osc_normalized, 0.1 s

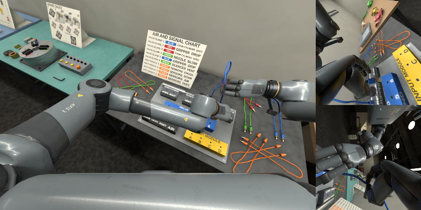R 466 -278 308, 67 51 -54, -34 86 38, 0, tips 17 36 108, 24 53 110, 6 45 64, -14 43 56. L 398 -278 178, 39 -11 -91, 12 99 -7, 42, tips 17 -18 124, 26 -75 125, 6 -76 124, -15 -76 121. Base. Head 0 57. Camera 120 0 715, 54 0 -84, 0 -100 0

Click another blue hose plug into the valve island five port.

[0.000, 0.000, 0.000, 0.000, 0.000, 0.000, 1.00, 0.000, 0.000, 0.000, 0.000, 0.000, 0.000, 0.000, 0.000, 0.000, 0.000, 0.000, 0.000, 0.010, 0.003, -0.015, 0.003, 0.013, 0.000, 0.14, 0.000, 0.000, 0.000, 0.000, 0.000, 0.000, 0.000, 0.000, 0.000, 0.000, 0.000, 0.000, 0.000, 0.000, 0.000, 0.000, 0.000]
